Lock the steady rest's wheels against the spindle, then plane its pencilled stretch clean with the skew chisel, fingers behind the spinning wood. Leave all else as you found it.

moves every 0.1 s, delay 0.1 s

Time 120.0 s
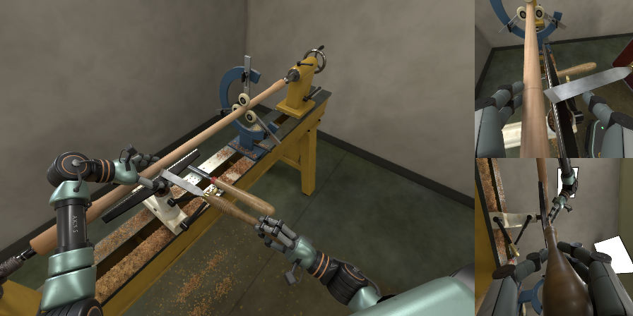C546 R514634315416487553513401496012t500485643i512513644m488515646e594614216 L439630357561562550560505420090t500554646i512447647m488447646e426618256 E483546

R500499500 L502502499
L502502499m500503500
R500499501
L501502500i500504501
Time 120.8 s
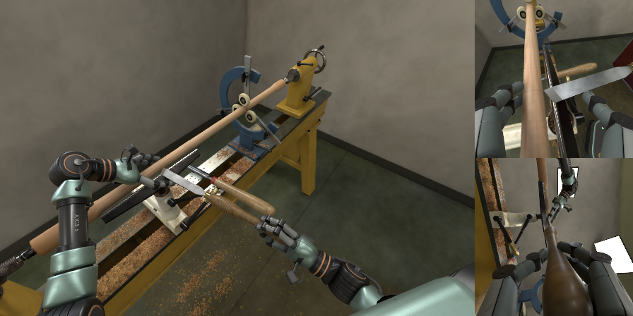C546 R515634315416487553513401496012t500485643i512513644m488515646e595614216 L440630358561562550560504420090t500554646i512447647m488448647e426618257 E483546

R502498497
hold
hold
L501502499
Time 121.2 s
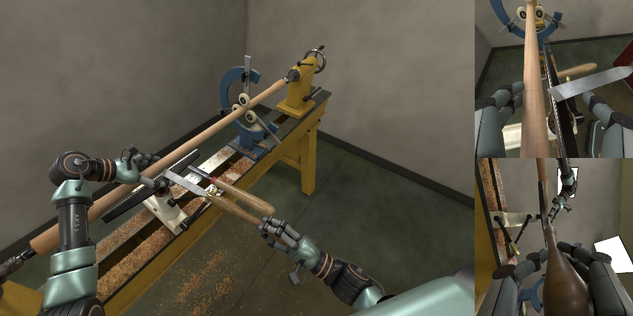C546 R516634314416487553513401495012t500485643i512513644m488515646e597613216 L440630358561562550560505420089t500554646i512447647m488447646e426618257 E483546

hold
hold
hold
Lm500502501
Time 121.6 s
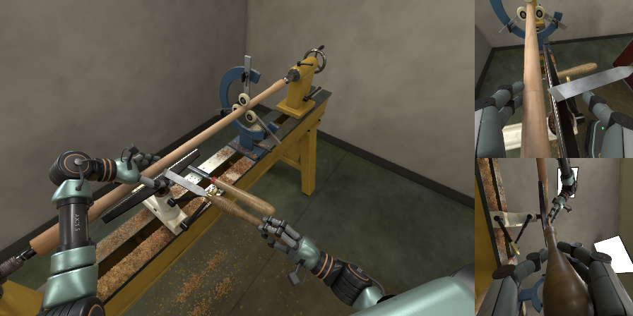C546 R516634314416487553513401496012t500485643i512513644m488515646e597613216 L440630358561562550560505420089t500554646i512447646m488447646e426618257 E483546

hold
hold
Li500504501
hold
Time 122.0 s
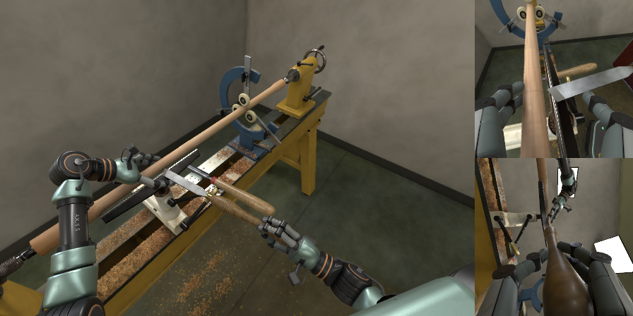C546 R516634314416487553513401496012t500485643i512513644m488515646e597613216 L440630358561562550560505420089t500554646i512447646m488447647e426618257 E483546

Li500503501
hold
Lm500501500
hold
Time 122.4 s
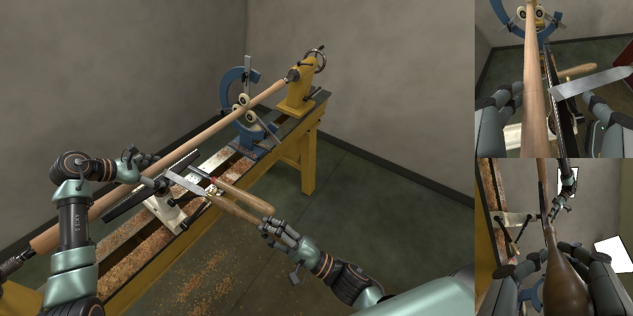C546 R516634314416487553513401496012t500485643i512513644m488515646e597613216 L440630358561562550560504420090t500554646i512446647m488447647e426618257 E483546

Li500505500
Lm500501499
hold
hold
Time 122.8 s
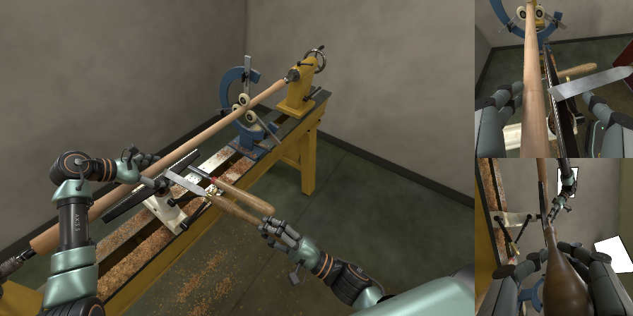C546 R516634314416487553513401496012t500485643i512513644m488515646e597613216 L440630358561562550560504420090t500554646i512447646m488447647e426618257 E483546

R500499499501500501500 L497501494
R500498499501500502500 L494501489
R500497498502500503500 L491502486
R500496498502500503500 L490502485m500502501
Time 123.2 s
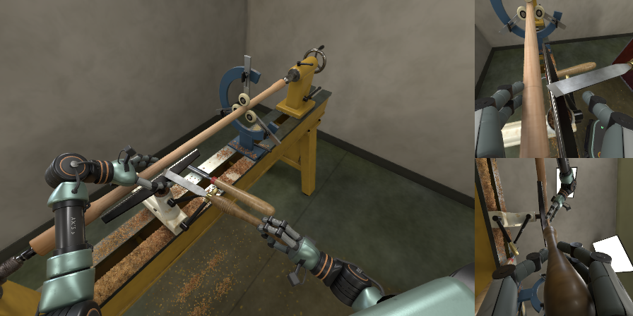C546 R516634314417485553514401495012t500485643i512513644m488515646e596613216 L438630356561562550560504420090t500554646i512447646m488446646e425619255 E483546

R500497498502500503500 L489502485i500504501
R500497497503500503500 L489502485
R497497494502500503500 L490501486
R494497491502500503500 L490501486
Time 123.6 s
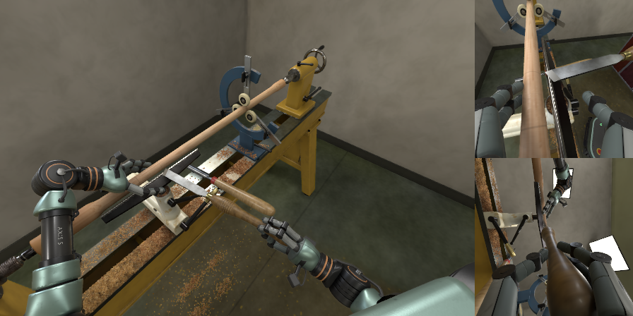C546 R516633313417481553517402492012t500485643i512513645m488515646e595613216 L434630351561562550561504421090t500554646i512447646m488447647e421620251 E483546

R491497488 L490501485
R489498486 L490501484499500500500
R489498486 L490501485i500505501
R489498486 L490501485
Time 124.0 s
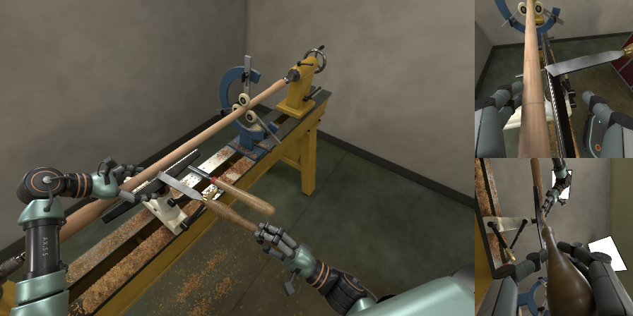C546 R512633309417480553518402492012t500485643i512513645m488515646e590614211 L430630346561562550561505421090t500554646i512446647m488447647e417621246 E483546

R490498487 L490501486
R490499487 L491501486
R490498487 L492501487
R489498486 L494501489
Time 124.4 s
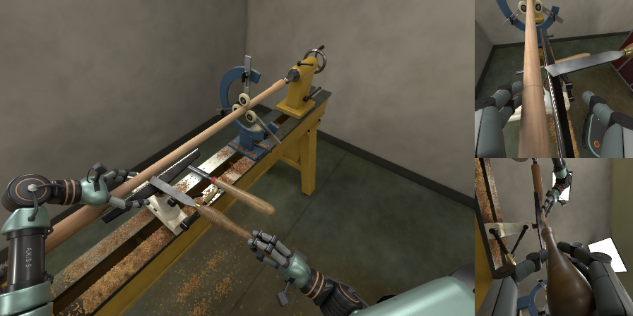C546 R508633304417480553518402492012t500485643i512513645m488515646e584614205 L425630341561562550561505421090t500554646i512446647m488446647e412622241 E483546

R489498486 Li500506500m500503500
R490499487
R491499488
R491499489 L502502499
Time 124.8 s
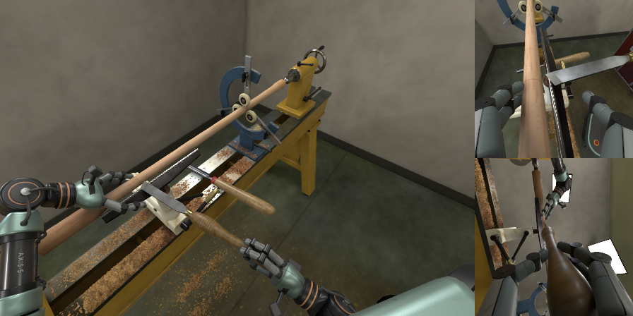C546 R504633299417480553518402491012t500485643i512513645m488515646e576612199 L424630339561562550561505421090t500554646i512447646m488446647e410622239 E483546

R494499491 L502502499i500505501
R497499496500499501500 L502502499
R500500498
R501499499501500501500 L503502499
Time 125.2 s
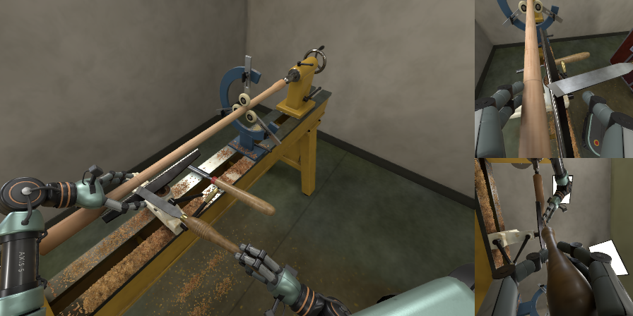C546 R501633296417481552517402493012t500485643i512513645m488515646e571611196 L424630340561562550561505421090t500554646i512447646m488447646e410622240 E483546

R501499500501500501500 L503501499
R500499499500500500500 Lm500503500
R500500499
hold
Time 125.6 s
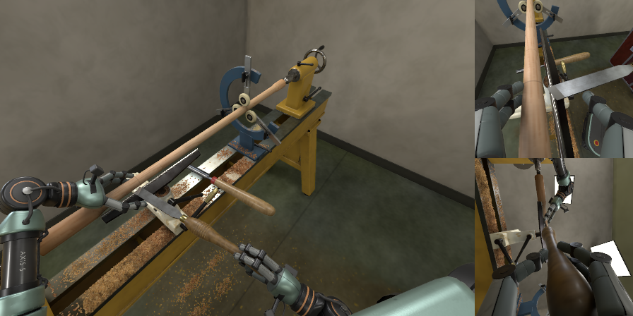C546 R501634296417483553516402493012t500485643i512513645m488515646e571611196 L425630340561562550561505421090t500554646i512447647m488447646e411622240 E483546

R501500500500500500500 L502502499m500504501
L502502499
R501500499500500499500
R500500499
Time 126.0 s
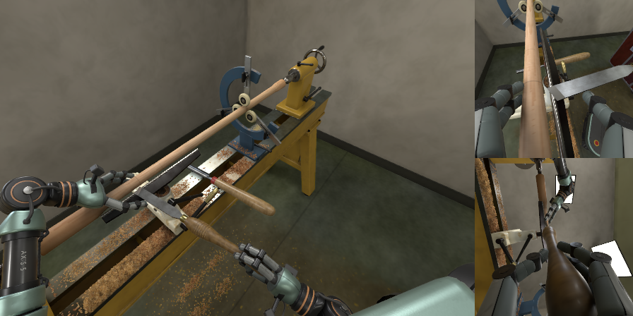C546 R501634296417484553515401494012t500485643i512513645m488515646e572611196 L425630340561562550561505421090t500554646i512447647m488447647e411622240 E483546

R500500499499500499500
hold
hold
hold
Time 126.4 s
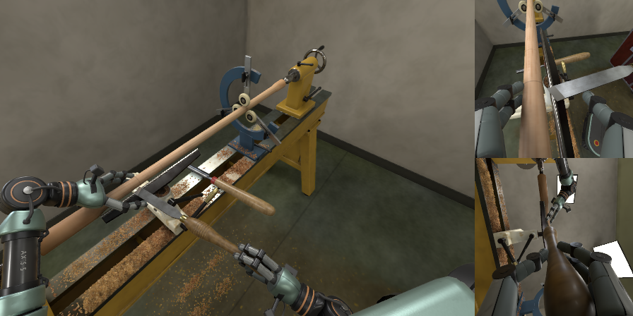C546 R501634296416486553514401495012t500485643i512513645m488515646e572611196 L425630340561562550561505421090t500554646i512447647m488447647e411622240 E483546

R499499501 L503501499
R498499503 L504501500
R498499503 Lm500504500
R499499502
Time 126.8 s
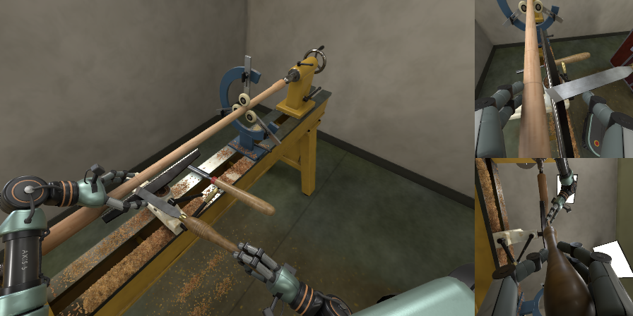C546 R500634297416485553514401495012t500485643i512513645m488515646e571611196 L425630341561562550561505421090t500554646i512447647m488447647e411622240 E483546

R499500501 L502502499
R499500501
R500499501
L502501499
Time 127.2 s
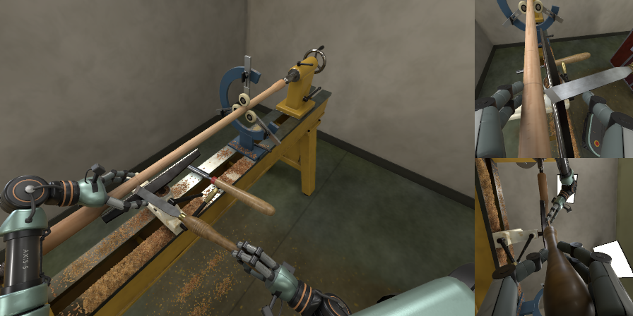C546 R500634298416485553514401495012t500485643i512513645m488515646e570612197 L425630341560562550561505421090t500554646i512447647m488447646e411622241 E483546

L502502499
hold
R500499500 L502502499
hold
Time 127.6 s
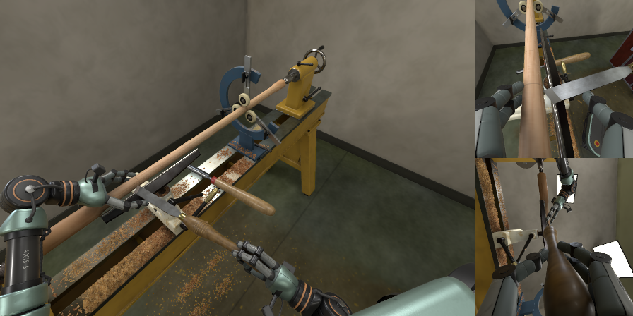C546 R500634298416485553514401495012t500485643i512513645m488515646e570612197 L425630341561562550561505421090t500554646i512447647m488447646e411622241 E483546

R500499501
L503502499
hold
R500499500
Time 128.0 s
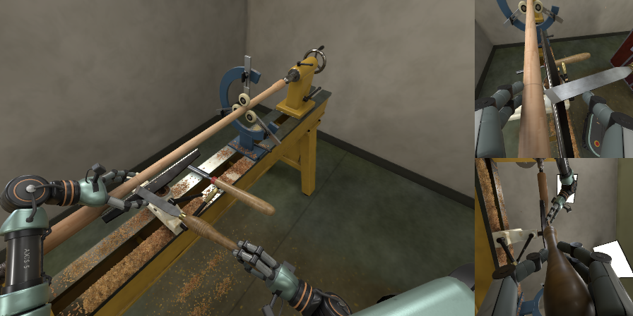C546 R500634298416485553514401495012t500485643i512513645m488516646e571612197 L425630341561562550561505421090t500554646i512447647m488446646e411622241 E483546

L502502499t500501500
R500499501 Lm500505501
L502502499i500505501
L502502499m500506501
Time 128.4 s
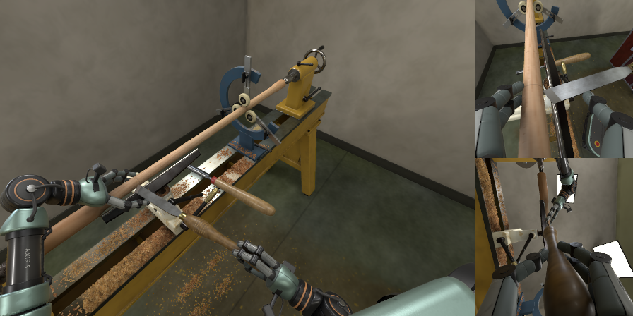C546 R500634299416485553514401495012t500485643i512513645m488516646e571612198 L426630341561562550561505421091t500554646i512447647m488446647e412622241 E483546

R500499500
L502502500m500506500
R500499500
R501499501 Lm500506500
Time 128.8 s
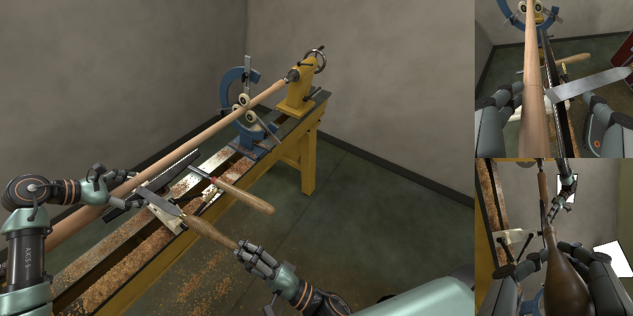C546 R500634299416485553514401495012t500485643i512513645m488516646e571612198 L426630342561562550561505421091t500555646i512447647m488447647e412622242 E483546

hold
Lt500499500
L502502499
R500499500
